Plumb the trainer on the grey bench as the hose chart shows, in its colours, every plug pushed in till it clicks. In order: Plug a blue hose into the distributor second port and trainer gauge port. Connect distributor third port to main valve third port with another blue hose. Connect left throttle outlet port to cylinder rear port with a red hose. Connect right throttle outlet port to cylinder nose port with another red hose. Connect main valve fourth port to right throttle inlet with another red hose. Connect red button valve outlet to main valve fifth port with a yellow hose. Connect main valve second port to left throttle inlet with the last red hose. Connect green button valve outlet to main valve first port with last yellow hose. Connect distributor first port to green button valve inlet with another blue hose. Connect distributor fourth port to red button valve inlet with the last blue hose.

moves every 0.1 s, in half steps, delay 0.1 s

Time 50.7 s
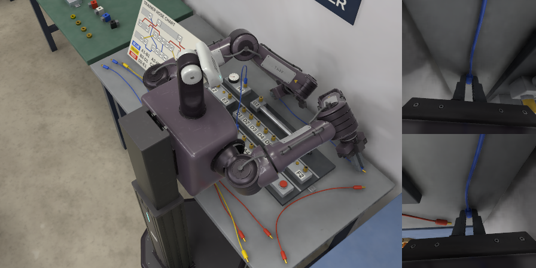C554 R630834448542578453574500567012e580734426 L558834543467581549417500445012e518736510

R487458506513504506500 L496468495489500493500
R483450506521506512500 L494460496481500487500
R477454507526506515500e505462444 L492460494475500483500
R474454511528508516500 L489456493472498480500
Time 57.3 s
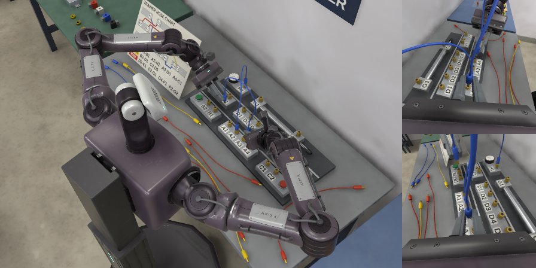C554 R525804470465563570589500545012e558746347 L505794500559559444431500428012e387743522

R492508515 L561574499e576514515
R492510513 L579550485e588516513
R490514509 L589528475
R492516507 L586512472
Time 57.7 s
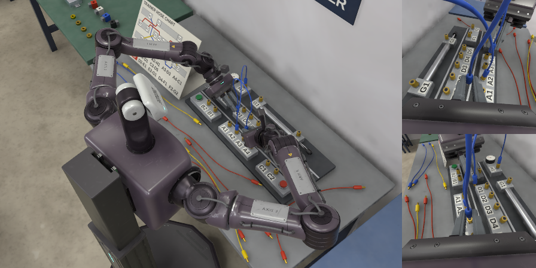C554 R524807474465563570589500545012e559745352 L520809499558559444431500428012e401746525

R494514506 L577502473
R495514504 L563500475
R496512501 L546504481
L524504490
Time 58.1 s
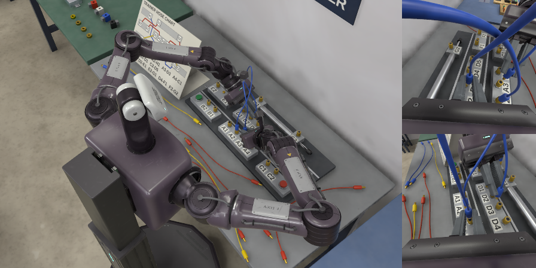C554 R523810475465563570589500545012e560746354 L535810494558559444431500428012e418749525

hold
hold
hold
hold
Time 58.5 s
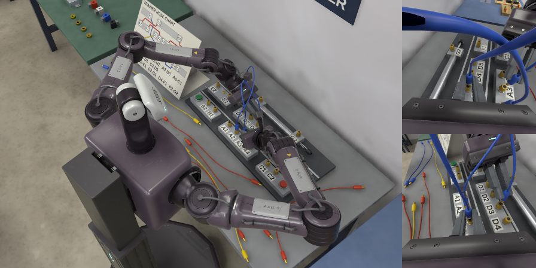C554 R523811475465563570589500545012e560747355 L538811493559559444431500427012e421750524

hold
R500500500
L497496499
hold
hold
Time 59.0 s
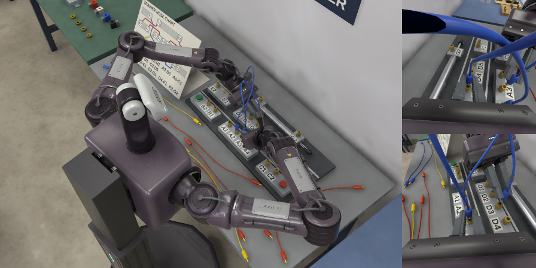C554 R523811476465563570589500545012e560747355 L538811493559559444431500428012e421749524

hold
R498506501500502500500 L498506501
R496514499 L498514501
R496516499 L498516501
R497514499 L497514499
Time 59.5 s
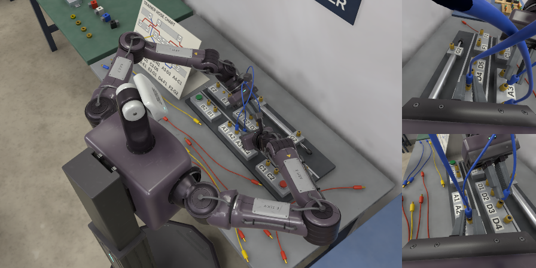C554 R523813476466563570590500544012e560747355 L538813493559559444431500428012e421750524

R497514499 L497514499
R497516499 L497516499
R497524499 L497522499
R497530499496500501500 L496532499501502504500
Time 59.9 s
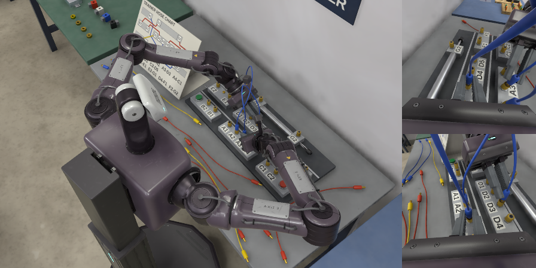C554 R523815476466562571590499544012e561748356 L538815493559558444431501428012e421752524

R495536497494500500500e504500520 L495540497502502506500e516504497
R495540497 L495544497
R494546496489500499500 L494550496503498510500
R494552496 L494556496
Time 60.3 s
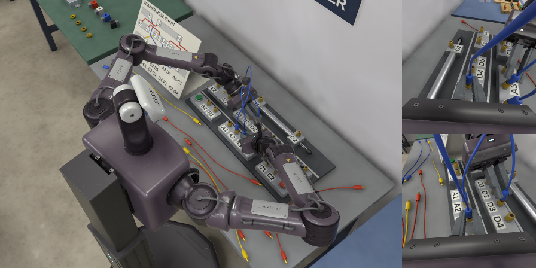C554 R523816476467561572590498543012e561749356 L538816493560557444430502428012e422752524

R494552496487498500500
hold
hold
R495530497494500500500 L495532497502500506500
R496516499498500501500 L497518499501500502500
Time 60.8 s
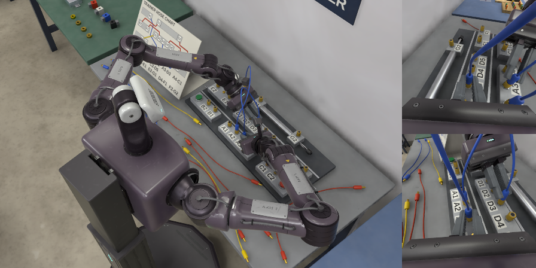C554 R523817476467560572590498543012e561749357 L538817493560557444431503428012e423753524

R497504499497500499500 L497506499501500502500
R497496499497500499500 L497496499
R497494499 L497494499503500501500
hold
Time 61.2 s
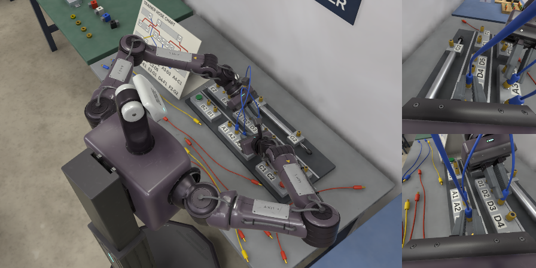C554 R523817476467560572590498543012e561750355 L538817493560557444431502428012e421753524

hold
R497494499502500499514 L497494499499500498514
hold
hold
